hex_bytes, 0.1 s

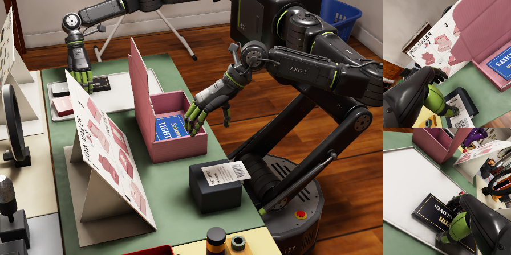R -374 966 1631, 0 100 -1, 32 -1 -95, 67, tips 15 4 125, 21 86 125, 4 86 125, -13 84 122, -27 84 109. L 43 785 1123, -1 100 -1, 97 1 23, 80, tips 15 1 124, 21 -94 126, 4 -94 125, -12 -95 122, -28 -95 107. Base. Camera 984, 0 58 82, 100 0 0

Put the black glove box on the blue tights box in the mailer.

8008008008008008007997F580E8008008008008008008008008008008008008008008008008008008002BC800800800800800800800800800800800800800800800800800800
